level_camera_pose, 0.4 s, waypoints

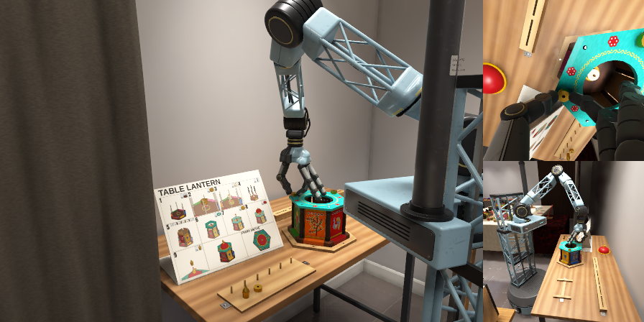R 199 396 1271, -1 100 0, 86 1 -51, 18, tips 0 -21 175, 30 107 171, 0 20 178, -30 106 172. Base. Camera 1377, 0 21 98, 100 2 0
R550599568499600500586501449018t500500500i500500500m500500500r500500500 B500500500

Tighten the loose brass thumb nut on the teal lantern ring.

R550599568500600500572500430004t500507498m500490496r500504497
